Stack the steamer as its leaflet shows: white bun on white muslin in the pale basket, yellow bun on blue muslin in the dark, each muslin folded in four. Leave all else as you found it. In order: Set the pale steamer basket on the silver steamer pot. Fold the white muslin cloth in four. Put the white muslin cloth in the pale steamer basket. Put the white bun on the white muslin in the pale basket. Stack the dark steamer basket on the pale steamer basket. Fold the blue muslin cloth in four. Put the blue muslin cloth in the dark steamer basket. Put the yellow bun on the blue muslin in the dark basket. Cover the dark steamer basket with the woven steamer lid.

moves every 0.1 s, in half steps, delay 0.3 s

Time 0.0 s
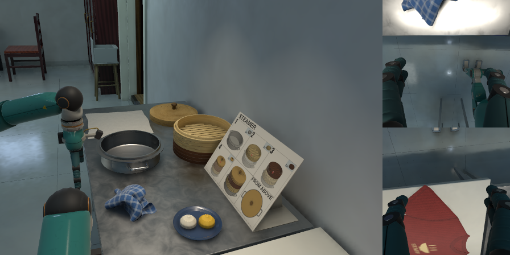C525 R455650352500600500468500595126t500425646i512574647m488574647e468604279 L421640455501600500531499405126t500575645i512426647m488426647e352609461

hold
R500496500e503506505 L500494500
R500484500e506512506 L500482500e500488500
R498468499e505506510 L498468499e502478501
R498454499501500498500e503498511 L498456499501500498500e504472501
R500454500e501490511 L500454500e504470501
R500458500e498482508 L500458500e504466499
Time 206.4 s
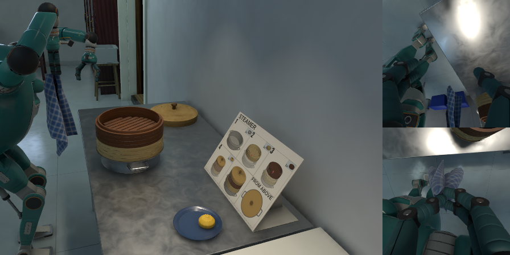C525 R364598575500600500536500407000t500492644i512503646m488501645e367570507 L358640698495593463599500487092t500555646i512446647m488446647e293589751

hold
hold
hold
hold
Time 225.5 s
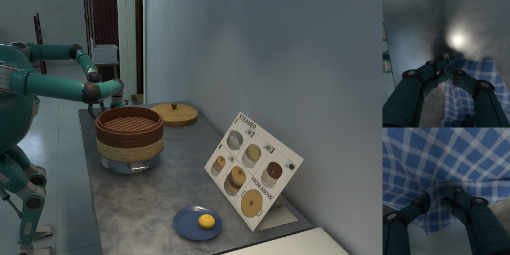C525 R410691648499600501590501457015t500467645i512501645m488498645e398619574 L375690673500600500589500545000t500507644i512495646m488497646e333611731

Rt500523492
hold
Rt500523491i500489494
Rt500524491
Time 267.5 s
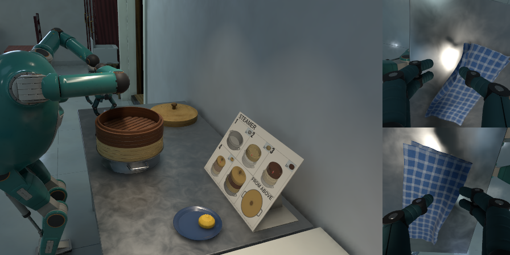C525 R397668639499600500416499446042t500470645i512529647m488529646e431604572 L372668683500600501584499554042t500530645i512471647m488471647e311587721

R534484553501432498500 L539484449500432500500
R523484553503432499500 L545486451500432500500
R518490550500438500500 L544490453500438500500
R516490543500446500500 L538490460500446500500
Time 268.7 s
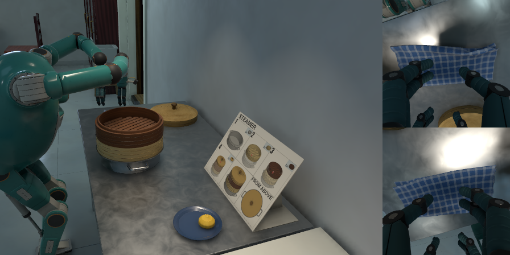C525 R415660662500600500505500400042t500470645i512529647m488529646e419601588 L388660661500600501496499600042t500530645i512471647m488471647e341591719

R500504500 L500502500
R499518502500496500500 L500518500500496500500
R499536504500492500500 L501536498500492500500
R498558506500490500500 L501556496500490500500e515524498
R496572507500488500500 L501570496500488500500e518530497
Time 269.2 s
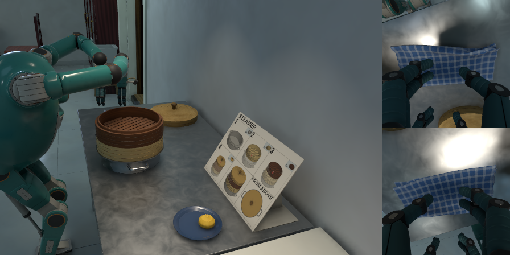C525 R415661662500600500505500400042t500470645i512529647m488529646e419601587 L388661661500600500495500600042t500530645i512471647m488471647e341591719

R495580509500486500500 L500578494500486500500e517542499
R497580510500484500500 L499578496500486500500e515544498
R496572505500488500500 L501568496500488500500e516538497
R497556503501492498500 L501554496501492498500
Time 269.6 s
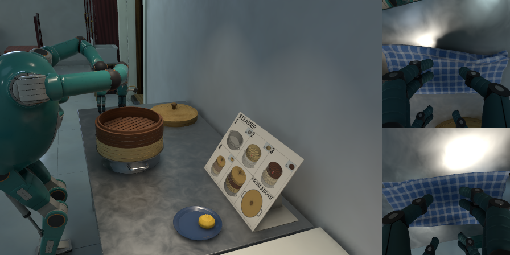C525 R414674664500600500513500401042t500470645i512529647m488529646e418607589 L388674660500600500487500599042t500530645i512471647m488471647e344596718

R499542502 L501540498501496498500
R499528502500498500500 L500528500498498499500
R500514500 L500514500
hold
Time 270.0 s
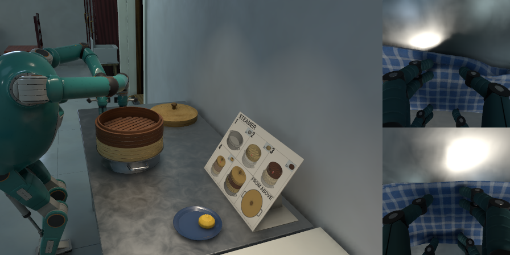C525 R414689665500600500521500402042t500470645i512529647m488529646e414616591 L388688660500600501479499598042t500530645i512471647m488471647e348605718

hold
Rt500502500i500498500m500498500 Lt500498500i500502500m500502500
Rt500505500i500496500m500496500 Lt500495500i500504500m500504500
hold
Rt500505500m500496500 Lt500496500i500504500m500504500
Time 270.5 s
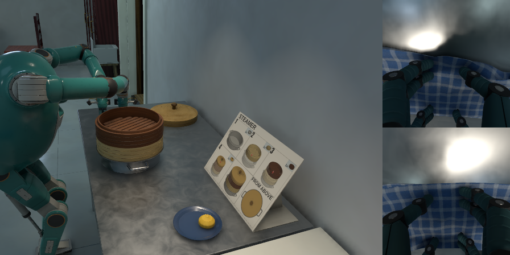C525 R414691665500600500522500402042t500470645i512529646m488529646e413618592 L388690659500600500478500598042t500530645i512471646m488471646e348607718

Rt500505500i500496500m500496500 Lt500496500i500504500m500504500
R498508499i500497501m500496501 Lt500496500i500504500m500504500
Rt500504501i500497501m500496501 Lt500496500i500504500m500504500
Rt500504501i500497501m500496501 Lt500496501i500504501m500504501
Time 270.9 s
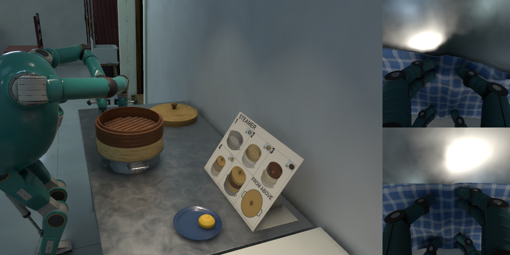C525 R414691665500600500522500402035t500474645i512526646m488526646e413618592 L388690659500600500478500598034t500526645i512475646m488475646e348607718

R500508500t500504500i500496500m500496500 Lt500496501i500504501
Rt500505500i500496500m500495500 Lt500496500i500504500m500504500
Rt500505500i500496500m500495500 L499506502t500495500i500505500m500505500
Rt500505500i500496500m500496500 Lt500495500i500505500m500505500
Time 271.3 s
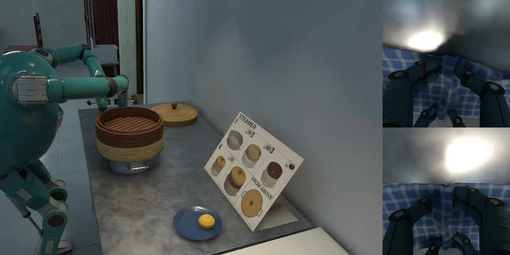C525 R413690665500600500522500402024t500479646i512521646m488521647e413618592 L388690659500600500478500598024t500521645i512480646m488480646e348607718

R500508500500500500500t500504500m500496500 Li500504500m500504500
Rt500504500i500497500m500496500 Lt500496500i500504500m500504500
Rt500504501i500497501m500496501 Lt500496500i500504500m500504500
Ri500497501m500496501 Li500504500m500504500
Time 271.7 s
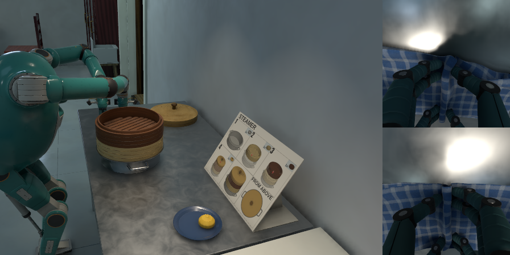C525 R413691665500600500522500402013t500486645i512516646m488515646e413618592 L388690659500600500478500598013t500515645i512485646m488485646e348607718

Rt500505500i500496500m500496500 Lt500496500i500504500m500504500
Rt500500499i500495500m500494500 Lt500501500i500504500m500505500
Ri500495500m500494500 Li500505500
Ri500494500m500499500 Li500505500m500505500
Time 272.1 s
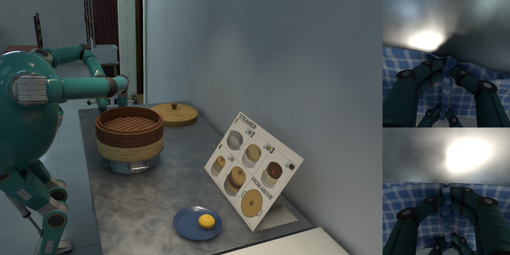C525 R413690665500600501522501402007t500488646i512514647m488512647e413618592 L388690659500600500478500598006t500512645i512489646m488489647e348607718

Ri500494500 Li500505500m500505500
Rt500501500i500494500 Li500506500m500506500
Rt500505498i500497498m500495498 Lt500499500i500506500m500506500
Rt500512495i500493496m500490496 Li500507499m500501499
Rt500517492i500489494m500486494 Lt500493498i500505498m500505498
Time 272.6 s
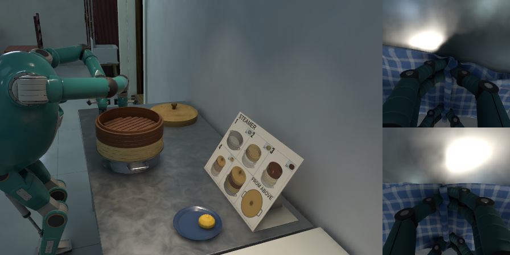C525 R414690665500600500522500402007t500486646i512509647m488509647e413618592 L389690659500600500478500598006t500515646i512493647m488492647e348607718

Rt500517493i500488495 Lt500486494i500509495m500510495
Lt500481492i500512493m500514494
hold
R499508497t500515493 L500506500
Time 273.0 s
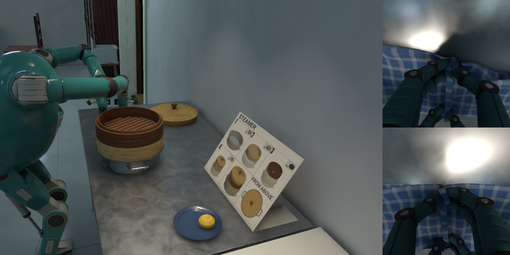C525 R413691665500600501522500402003t500488645i512509646m488507646e413618592 L389690659500600500478500598003t500516646i512496647m488494647e348607718

hold
Lt500485493
hold
R499508497 L501506503
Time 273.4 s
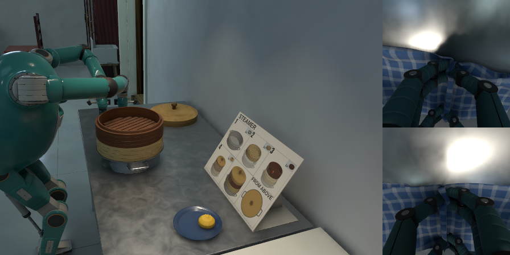C525 R413691665500600501522501402002t500488645i512509646m488506645e413618592 L389690660500600500478500598000t500513645i512498646m488497646e348607718

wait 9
R499486497 L500484500
R499462497 L502460501
R500430500 L502430501
R500408500 L500410500e487446502
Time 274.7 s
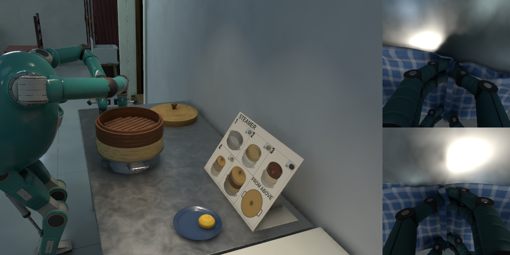C525 R413691665500600501522501402002t500489645i512508646m488506645e414618592 L389690660500600500478500598000t500512645i512498646m488497646e348607718

R500398500 L500400500e488440498
R500396500 L500396500e487442496
R501394496 L503394497
R505392491 L506394494
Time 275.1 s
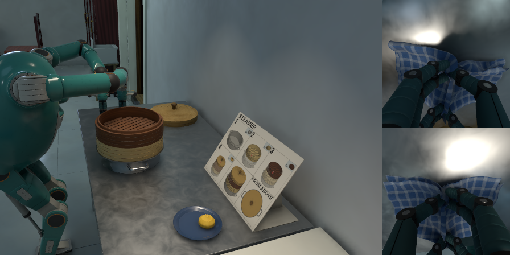C525 R413677665500600500522500402000t500491644i512506645m488506645e416610590 L389676660500600500478500598000t500512645i512498645m488499645e346599718

R512398483499502502500 L511400487
R517398478499504502500 L519400479502502501500
R524402470 L526404470502504501500
R531406462500504500500 L532408466499504502500
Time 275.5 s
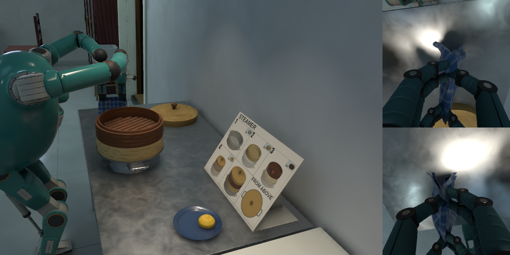C525 R414653664501600500522500402000t500491644i512506645m488506645e417597589 L389652659500600500479501598000t500512645i512498645m488499645e343587717

R536412453500506500500 L536414459499504502500e549460463
R540418447499506502500 L540420452500506500500
R545422443499504502500 L544424447500506500500
R548430440500506500500e516454449 L547430444500506500500e550450442
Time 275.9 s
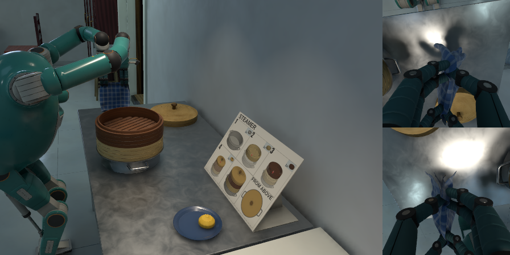C525 R419631657500600500519500402000t500491644i512506645m488506645e420585583 L394630653500600500481500598000t500512645i512498645m488499645e350579713

R552434435500506500500e512446441 L552436441500506500500e540434433
R554440429500506500500e510452440 L553442437500506500500e542442427
R555448425500506500500e510458436 L557450432501506498500e547456423
R560458423498506499500e510466436 L560460429501506498500e545462418
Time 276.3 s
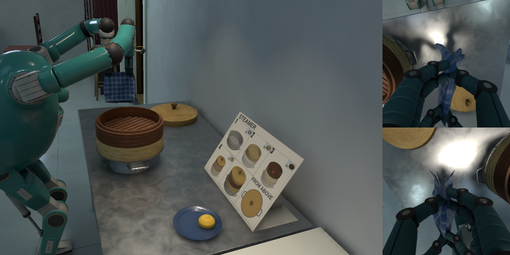C525 R429614645500600501515501401000t500491644i512506645m488506645e425575573 L404613641500600500485500599000t500512645i512498645m488499645e362569702

R560466424498508499500e508476442 L560468431501506498500e540470418
R553472433e504476447 L553472437501506498500e537482424
R539480449500504500500e500480460 L540480454500504500500
R527486467500504500500 L527486469498504499500
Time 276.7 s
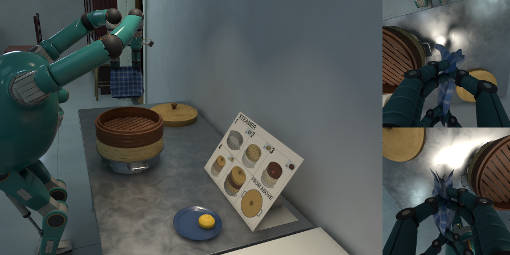C525 R441602629500600500511500401000t500491644i512506645m488506645e427565558 L416602626499600500490500599000t500512645i512498645m488499645e372558684

R514496483 L513496485
hold
hold
hold
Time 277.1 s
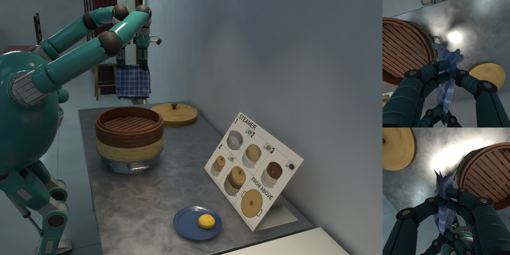C525 R450597617500600500507500400000t500491644i512506645m488506645e428561549 L426597615499600500494500600000t500512645i512498645m488499645e378556671

R500500500
hold
hold
hold
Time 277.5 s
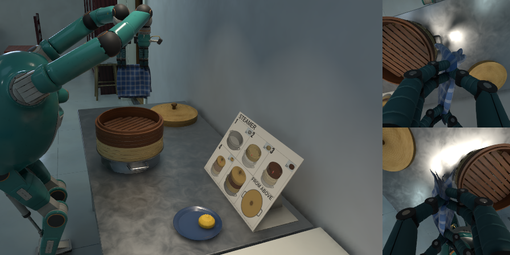C525 R451597616500600500506500400000t500491644i512506645m488506645e428561549 L426597615500600500494500600000t500512645i512498645m488499645e379556670

hold
hold
hold
hold
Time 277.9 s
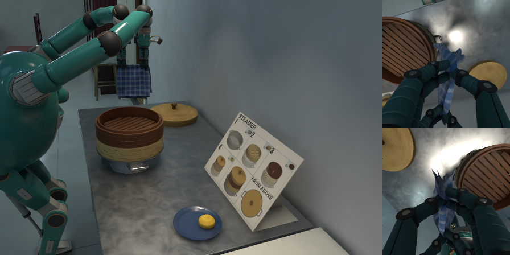C525 R451597616500600500506500400000t500491644i512506645m488506645e428561549 L426597615500600500494500600000t500512645i512498645m488499645e379556670

hold
hold
hold
hold
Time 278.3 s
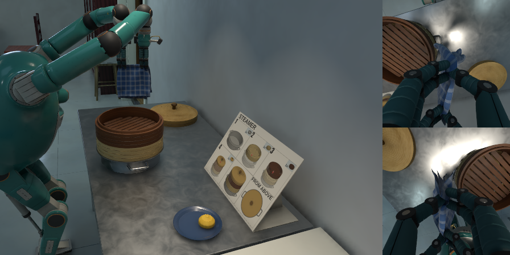C525 R451597616500600500506500400000t500491644i512506645m488506645e428561549 L426597615500600500494500600000t500512645i512498645m488499645e379556670

hold
R501520496 L500520494
R502542488 L502542488
R502558480 L502558482
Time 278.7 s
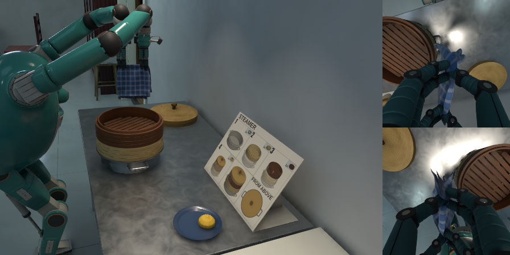C525 R451597616500600500506500400000t500491644i512506645m488506645e428561549 L426597615500600500494500600000t500512645i512498645m488499645e379556670

R502564473 L502564473
R504564461 L502562461
R504556449 L504556449
R503548438 L503548438
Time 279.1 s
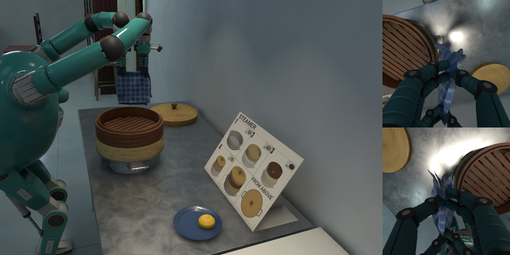C525 R451607613500600500507500400000t500491644i512506645m488506645e431565544 L426606612500600500494500600000t500512645i512498645m488499645e380559670

R505542430498500499500 L503540430498500499500
R505534426496500501500 L505534426496500499500
R503528423496500501500 L505530424494500498500
R504526422494500500500e489504434 L506526422494500498500
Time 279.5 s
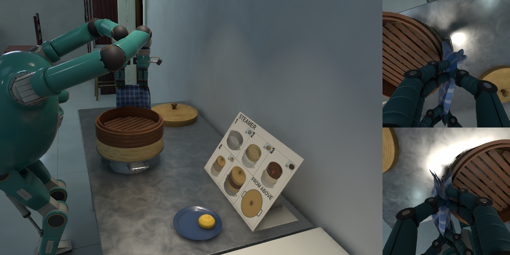C525 R452619601500600500506500400000t500491644i512506645m488506645e434570531 L427618600500600500494500600000t500512645i512498645m488499645e386564664

R506526422494500500500 L504524422494500500500
R505526424494500500500 L503526423494500500500
R504530428494500500500 L504530428494500498500
R503534432494500500500 L505534432494500498500
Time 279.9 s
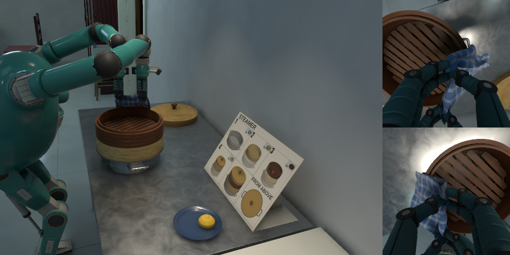C525 R453625584500600496506496400000t500491644i512506645m488506645e433573516 L428625583500600497494503600000t500512645i512498645m488499645e390567651

R503538436494500500500 L503538436492500499500
R504540440494500500500 L504540440492500499500
R504542447494500500500 L504542447494500498500
R502542453494500500500 L502542453494500498500
